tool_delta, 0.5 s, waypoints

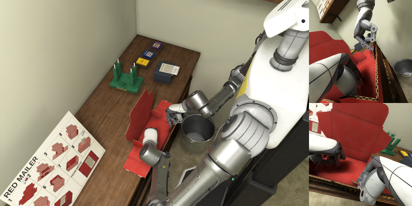R 118 1141 754, -6 96 -28, -81 12 57, 0, tips 22 48 87, 18 54 135, 6 47 80, -11 43 71. L 21 1180 687, 1 94 34, -2 34 -94, 0, tips 22 -47 87, 19 -50 134, 6 -47 80, -11 -43 71. Base. Camera 2014, 2 79 62, 100 -2 0

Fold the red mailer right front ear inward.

R503494505503498500500t500500500i500499500 L500505513498499500500t500500500i498490502r500500500 B500500500
